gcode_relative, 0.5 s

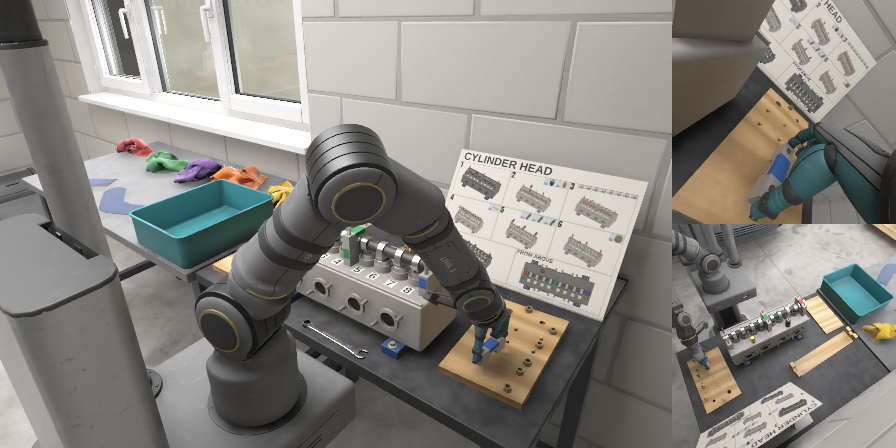R 433 -202 834, 0 0 -100, 99 -14 0, 50, tips 13 -4 105, 13 80 105, 6 37 54. Base. Camera -247 -466 1433, 66 61 -44, 66 -75 -5

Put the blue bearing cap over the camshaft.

G91 G1 X3.2 Y55.3 Z99.6 A-0.2 B-0.2 C3.2 S35.3
M100 (thumb) 0.0 -0.9 -0.4
M100 (middle) 0.0 1.0 -1.5
